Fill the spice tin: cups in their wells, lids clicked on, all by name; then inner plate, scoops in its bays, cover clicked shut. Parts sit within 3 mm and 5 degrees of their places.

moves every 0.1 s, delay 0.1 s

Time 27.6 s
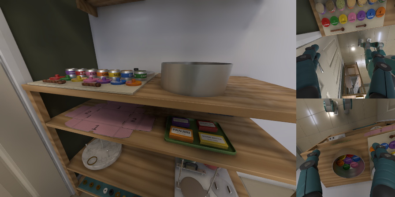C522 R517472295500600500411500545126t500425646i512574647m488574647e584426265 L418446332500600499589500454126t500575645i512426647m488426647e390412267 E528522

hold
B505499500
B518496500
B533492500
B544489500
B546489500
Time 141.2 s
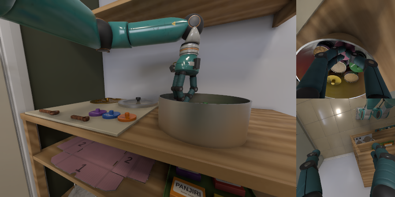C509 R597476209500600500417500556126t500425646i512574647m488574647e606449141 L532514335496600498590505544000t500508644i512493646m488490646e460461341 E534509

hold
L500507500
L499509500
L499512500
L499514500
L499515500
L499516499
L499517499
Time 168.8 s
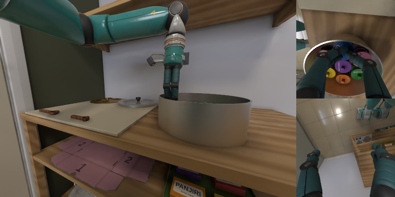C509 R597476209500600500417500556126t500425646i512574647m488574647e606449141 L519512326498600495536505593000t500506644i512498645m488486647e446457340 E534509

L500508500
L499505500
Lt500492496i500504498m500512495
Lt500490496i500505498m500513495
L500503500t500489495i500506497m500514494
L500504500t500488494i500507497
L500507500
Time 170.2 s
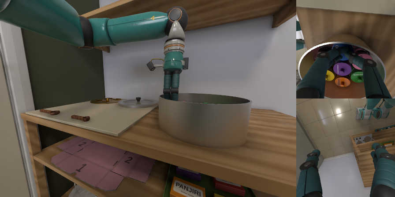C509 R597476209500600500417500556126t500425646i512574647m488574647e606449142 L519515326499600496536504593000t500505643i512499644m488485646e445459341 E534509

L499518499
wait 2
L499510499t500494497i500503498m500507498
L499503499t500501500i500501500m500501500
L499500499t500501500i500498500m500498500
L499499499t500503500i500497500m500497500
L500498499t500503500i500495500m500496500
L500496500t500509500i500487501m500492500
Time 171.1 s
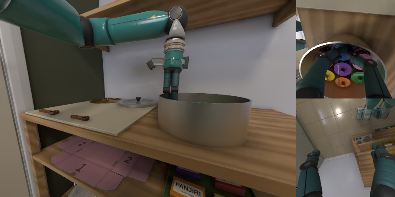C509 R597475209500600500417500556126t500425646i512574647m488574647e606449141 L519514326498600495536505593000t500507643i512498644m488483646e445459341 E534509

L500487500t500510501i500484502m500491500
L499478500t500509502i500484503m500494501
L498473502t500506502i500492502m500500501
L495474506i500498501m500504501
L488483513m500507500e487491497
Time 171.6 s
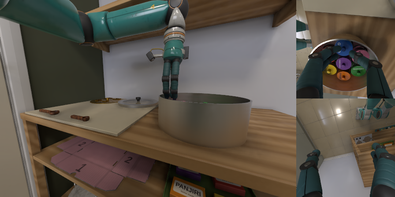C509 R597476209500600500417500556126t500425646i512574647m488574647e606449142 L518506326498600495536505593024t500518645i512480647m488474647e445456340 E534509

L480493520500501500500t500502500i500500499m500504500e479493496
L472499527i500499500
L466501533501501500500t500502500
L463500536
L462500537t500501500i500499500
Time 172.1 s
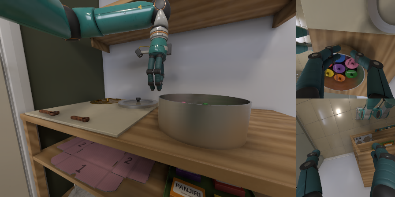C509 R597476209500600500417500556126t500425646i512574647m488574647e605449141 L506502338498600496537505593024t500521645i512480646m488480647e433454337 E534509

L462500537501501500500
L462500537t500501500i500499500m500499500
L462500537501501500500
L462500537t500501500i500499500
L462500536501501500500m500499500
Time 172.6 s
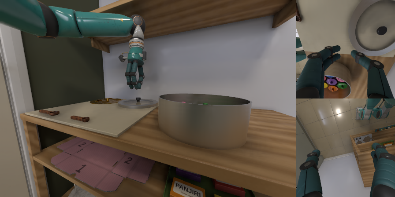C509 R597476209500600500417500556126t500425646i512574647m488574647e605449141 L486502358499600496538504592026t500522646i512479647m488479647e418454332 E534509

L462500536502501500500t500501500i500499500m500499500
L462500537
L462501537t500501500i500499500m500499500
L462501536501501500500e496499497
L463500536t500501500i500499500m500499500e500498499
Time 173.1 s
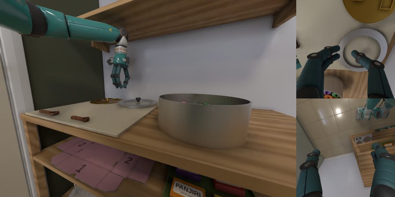C509 R597476209500600500417500556126t500425646i512574647m488574647e605449141 L466502378499600498539502592028t500523646i512478647m488478647e411454329 E534509

L463499537502501500500
L463500537t500501500i500499500m500499500
L462501536501501500500
L463501536501501500500t500501500i500499500m500499500
L466507533
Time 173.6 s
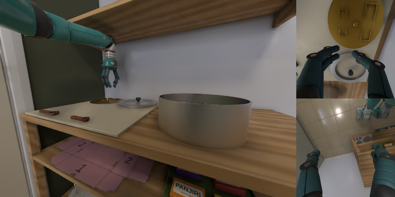C509 R597476209500600500417500556126t500425646i512574647m488574647e605449141 L445502398500600499541501591030t500524646i512477647m488477647e415455331 E534509

L471515529
L481521518502501501500
L493522507
L498514502
hold
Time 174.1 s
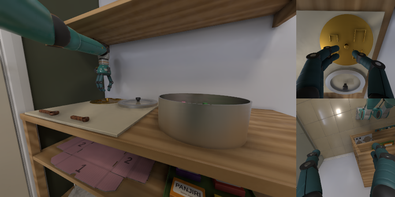C509 R597476209500600500417500556126t500425646i512574647m488574647e605449141 L433510410500600500542500591032t500525646i512476647m488476647e424460336 E534509

hold
L501500500
hold
hold
L502509500t500498500i500501500m500501500
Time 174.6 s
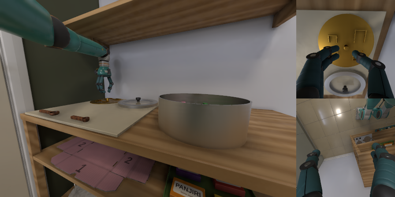C509 R597476209500600500417500556126t500425646i512574647m488574647e605449141 L433511410500600501542500591032t500525646i512476647m488476647e423461336 E534509

L504518501t500496500i500504500m500504500
L505522501t500494499i500505499m500505499
L504521501t500497500i500503500m500504500
L502519501t500495500i500505500m500506500
L501515500t500496500
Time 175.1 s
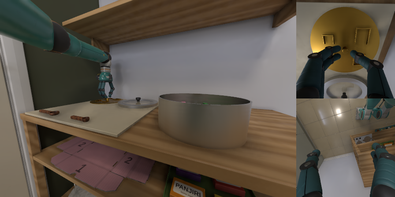C509 R597476209500600500417500556126t500425646i512574647m488574647e605449141 L435521410500600500542500591023t500520645i512480646m488481647e423464336 E534509

L500508500t500495500i500505500m500505500
Lt500495500i500505500m500506500
Lt500495500i500505500m500506500
Lt500495500i500505500m500506500
Lt500501500i500505500m500506500
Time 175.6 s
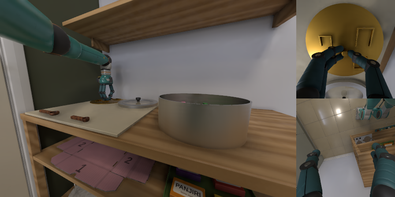C509 R597476209500600500417500556126t500425646i512574647m488574647e605449141 L435524410500600500542500591009t500514646i512487647m488488647e423466336 E534509

Lt500501500i500502500m500501500
Lt500490496i500506497m500507497
Lt500480491i500511495m500512494
Lt500475487i500516492m500517491
Li500516492
Li500517492m500517492
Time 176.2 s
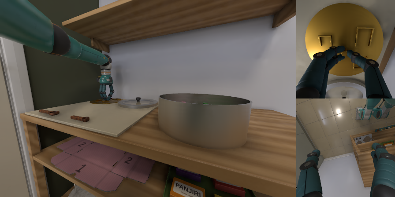C509 R597476209500600500417500556126t500425646i512574647m488574647e605449141 L435524410500600500542500591003t500510645i512490646m488492646e423466336 E534509

hold
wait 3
L500488499
L503477497
L513473488500499500500
L526476477
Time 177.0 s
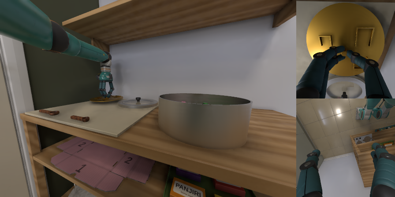C509 R597476209500600500417500556126t500425646i512574647m488574647e605449141 L436518409500600501542500591002t500510645i512490646m488492646e422464336 E534509

L534481469499499499500
L538486466
L540489464
L540489464499499500500e493491494
L540489464e497491496
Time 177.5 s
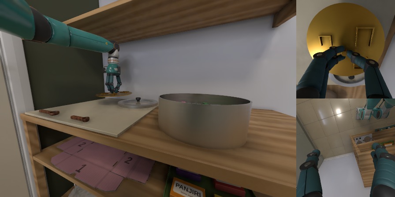C509 R597476209500600500417500556126t500425646i512574647m488574647e605449141 L455510392500600500541500591002t500510645i512490646m488492646e413458330 E534509

L540489464
L539489464
L540489465500499499500
L540489465
L540489464499499500500
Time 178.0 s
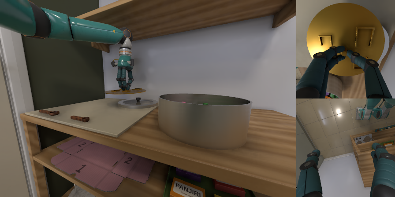C509 R597476209500600500417500556126t500425646i512574647m488574647e605449141 L476504373500600501539499592002t500510645i512490646m488492646e413455330 E534509

L539491465499499500500
L538493466e520496508
L537495466
L537497466499499500500
L537498467
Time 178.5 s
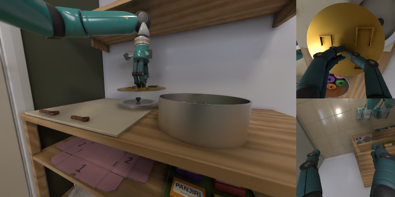C509 R597476209500600500417500556126t500425646i512574647m488574647e605449141 L496501354500600500538500592002t500510645i512490646m488492646e423454334 E534509

L536499467
L536499467500499499500
L536499467
L536499467e535498505
L534499469e535497503
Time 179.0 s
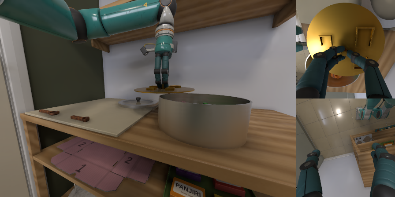C509 R597476209500600500417500556126t500425646i512574647m488574647e605449141 L516500336500600500537500593002t500510645i512490646m488492646e439455339 E534509

L528499474e530497501
L521500481499499500500
L511499490
L503499497500500500500
hold
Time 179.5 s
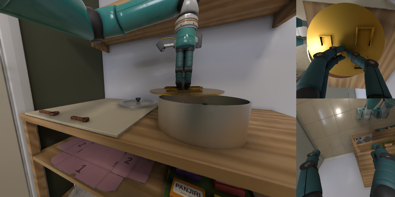C509 R597476209500600500417500556126t500425646i512574647m488574647e605449141 L527501326500600500536500593002t500510645i512490646m488492646e453454340 E534509

L500499500
hold
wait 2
L507500494499500500500
L515501488498501501500
L519503485498501502500
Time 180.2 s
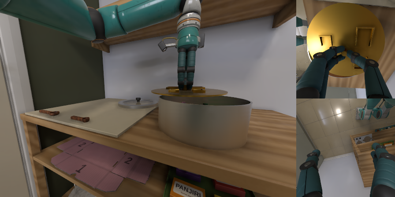C509 R597476209500600500417500556126t500425646i512574647m488574647e605449141 L528501325500600499536501593002t500510645i512490646m488492646e455454340 E534509

L518505486498501502500
L511509491
L504512496
L500514499
L499514500
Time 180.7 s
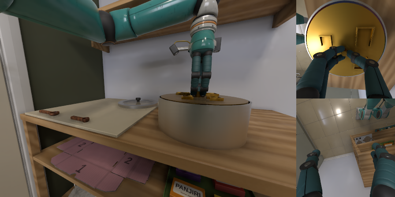C509 R597476209500600500417500556126t500425646i512574647m488574647e605449141 L535506319498600497537504593002t500510645i512490646m488492646e464456339 E534509

L500512500
L500510500
hold
L500501500
hold
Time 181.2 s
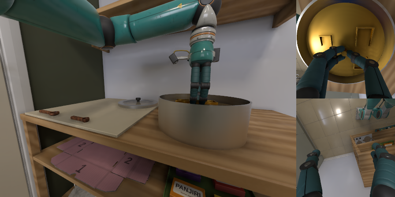C509 R597476209500600500417500556126t500425646i512574647m488574647e605449141 L535511319498600497537504593002t500510645i512490646m488492646e463460340 E534509

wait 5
L500500500
hold
hold
L500501500t500489495i500509496m500508496
L500502500t500499500i500501500m500501500
Lt500502500i500499500m500499500
L500501500t500503500i500498500m500498500
L500500500t500504500i500497500m500496500
L500497500t500508500i500492500m500489500
L499488501t500511501i500490500m500486500
L497479501t500507501i500493500
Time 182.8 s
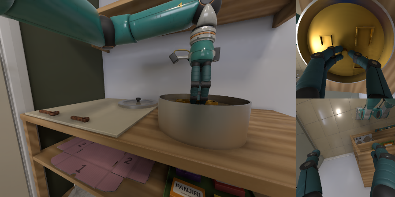C509 R597476209500600500417500556126t500425646i512574647m488574647e605449141 L535510319498600497537504593016t500517645i512484647m488485646e464459340 E534509

L490479502i500497500m500496500
L481484503
L468491505
L458497507e457494500
L451500508
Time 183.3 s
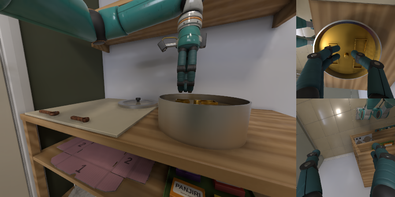C509 R597476209500600500417500556126t500425646i512574647m488574647e605449141 L524502321498600497537504593027t500522646i512478647m488479646e455455340 E534509

L448500509500500500500
L446500509
L446500509500501500500
L446500509
L446500509501500500500
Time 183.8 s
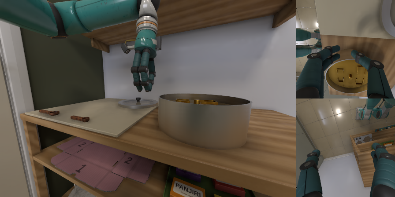C509 R597476209500600500417500556126t500425646i512574647m488574647e605449141 L496502326499600497538503592027t500522646i512478647m488479646e425453335 E534509

L446500509
L446499510
L446499510500501500500
L446500509
L445500509e463490451
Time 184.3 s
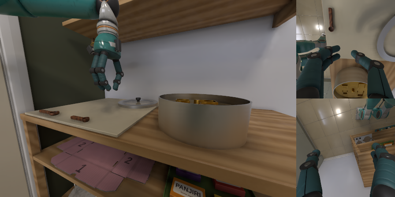C509 R597476209500600500417500556126t500425646i512574647m488574647e605449141 L467502331500600498539502592027t500522646i512478647m488479646e397448315 E534509

L445500509501500500500e470493452
L446500510e475494454
L446500509e481495457
L446500509e485496460
L446500509e488497464
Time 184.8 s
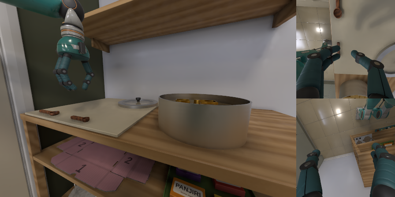C509 R597476209500600500417500556126t500425646i512574647m488574647e605449141 L438502336500600499539501592027t500522646i512478647m488479646e381443290 E534509

L446499509501501500500e491499469
L446501509e493501474
L450509509501500501500e495502480
L458518507501500501500e497502487
L475523504e498502494
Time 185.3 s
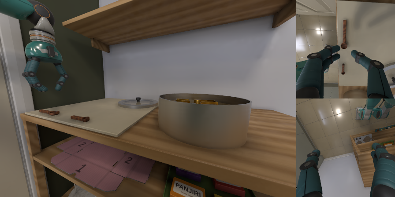C509 R597476209500600500417500556126t500425646i512574647m488574647e605449141 L410505341501600499539500592027t500522646i512478647m488479646e377443274 E534509

L490523502
L498515501
L500506500
hold
hold
